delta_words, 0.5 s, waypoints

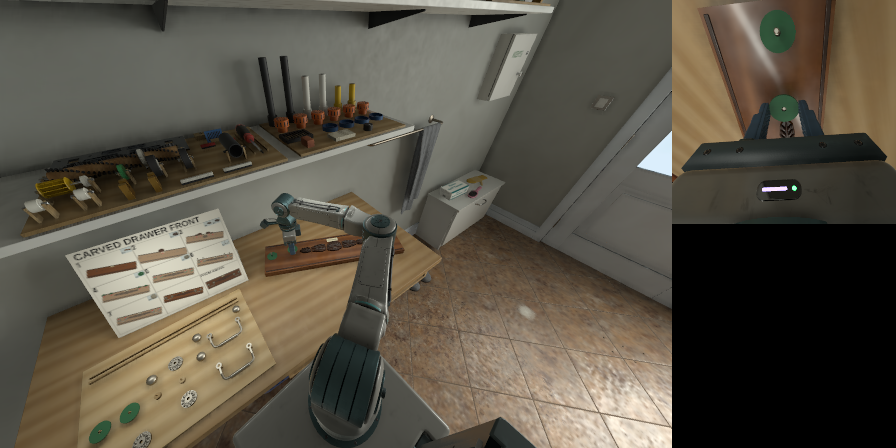R -185 707 641, 0 100 -1, -21 1 98, 39. Base. Camera 765, 0 67 75, 100 0 0

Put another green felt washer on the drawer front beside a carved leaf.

R down 23 tipaway 0 close 11 B500500500
